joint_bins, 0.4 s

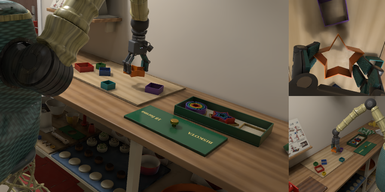R joints 145 7 12 106 -19 -42 136, 730 -169 92, 1 1 -100, -90 44 0, 91. Torso joints 565. Base. Camera -545 -835 533, 84 40 -37, 46 -88 9

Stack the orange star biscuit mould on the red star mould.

140 152 109 141 113 129 102 200 128 128 128 128
